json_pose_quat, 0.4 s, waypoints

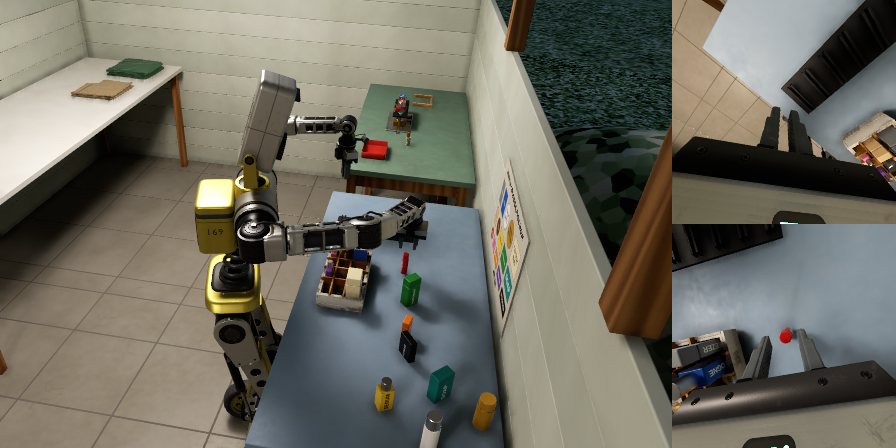R 559 75 122, 10 33 -94, 96 -28 0, 36. L 388 460 196, 0 0 -100, 25 -97 1, 13. Base. Camera 86 -1414 1189, 12 83 -54, 99 -12 5
{"right": {"position": [0.559, 0.075, 0.122], "rotation": [0.105, -0.789, -0.590, -0.140], "gripper": 0.036}, "left": {"position": [0.388, 0.460, 0.196], "rotation": [0.003, 0.992, 0.127, 0.001], "gripper": 0.013}, "base": [0.000, 0.000, 0.000]}

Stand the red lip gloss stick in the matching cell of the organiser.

{"right": {"position": [0.558, 0.076, 0.078], "rotation": [0.107, -0.785, -0.594, -0.138]}, "left": {"position": [0.389, 0.460, 0.196]}}
